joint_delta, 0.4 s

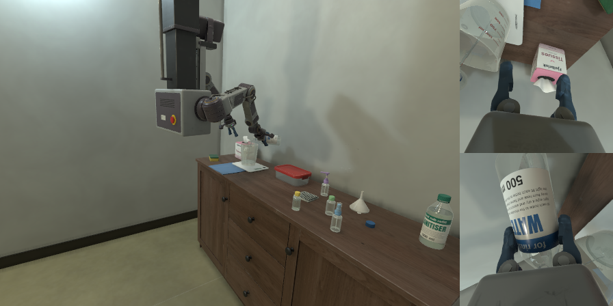R joints 115 -11 16 81 11 29 -104, 596 -65 1008, 87 17 -47, -41 -31 -86, 67. L joints 134 -10 -4 96 -11 -14 2, 501 169 1014, 38 -7 -92, 18 98 0, 72. Torso joints 548. Base. Camera -577 -1054 1288, 63 73 -25, 76 -65 4

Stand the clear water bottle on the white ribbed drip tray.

R501500500500500501500491 L500500500499500500500500 B500500500
